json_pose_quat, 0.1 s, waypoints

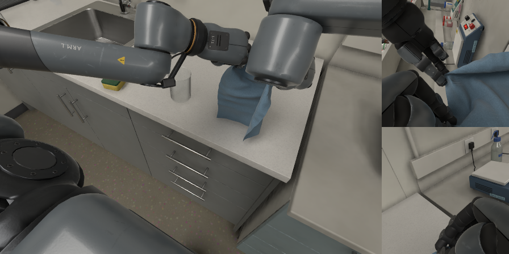R 542 65 210, 54 47 -70, 56 -82 -13, 0, tips 17 46 120, 24 55 123, 6 54 123, -14 43 57. L 536 154 208, 74 0 -67, -19 96 -22, 0, tips 16 -40 124, 24 -52 125, 6 -45 123, -14 -43 56. Camera 115 38 489, 53 31 -79, 50 -87 0
{"right": {"position": [0.542, 0.065, 0.210], "rotation": [0.170, -0.888, -0.246, -0.351], "gripper": 0.000, "thumb": [0.017, 0.046, 0.120], "index": [0.024, 0.055, 0.123], "middle": [0.006, 0.054, 0.123], "ring": [-0.014, 0.043, 0.057]}, "left": {"position": [0.536, 0.154, 0.208], "rotation": [0.403, -0.133, 0.903, -0.061], "gripper": 0.000, "thumb": [0.016, -0.040, 0.124], "index": [0.024, -0.052, 0.125], "middle": [0.006, -0.045, 0.123], "ring": [-0.014, -0.043, 0.056]}}

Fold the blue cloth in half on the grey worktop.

{"right": {"position": [0.541, 0.062, 0.212], "rotation": [0.166, -0.896, -0.268, -0.314], "thumb": [0.020, 0.062, 0.113], "index": [0.023, 0.044, 0.119], "middle": [0.006, 0.044, 0.118], "ring": [-0.013, 0.042, 0.058]}, "left": {"position": [0.534, 0.153, 0.210], "rotation": [0.370, -0.128, 0.919, -0.054], "thumb": [0.021, -0.069, 0.110], "index": [0.023, -0.035, 0.118], "middle": [0.006, -0.035, 0.117], "ring": [-0.013, -0.042, 0.057]}}
